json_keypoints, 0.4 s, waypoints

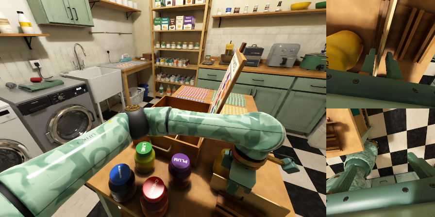R 349 -342 236, -5 0 -100, 0 -100 0, 110. L 467 -60 68, 1 0 -100, -99 13 -1, 23. Base. Head 25 30. Camera 196 38 449, 79 37 -50, 42 -91 0
{"right": {"points": [355.1, -342.3, 356.1, 349.1, -277.5, 236.2, 349.0, -407.5, 236.3]}, "left": {"points": [465.4, -60.3, 187.8, 445.7, -57.3, 67.5, 488.3, -62.7, 68.1]}, "base": [0.0, 0.0, 0.000], "head": [0.435, 0.522]}

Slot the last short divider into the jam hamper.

{"right": {"points": [354.0, -342.3, 356.0, 348.6, -277.2, 236.2, 348.5, -407.2, 236.1]}, "left": {"points": [467.1, -60.3, 187.8, 450.0, -57.7, 67.5, 487.5, -62.4, 68.0]}, "base": [0.2, -0.1, 0.000]}
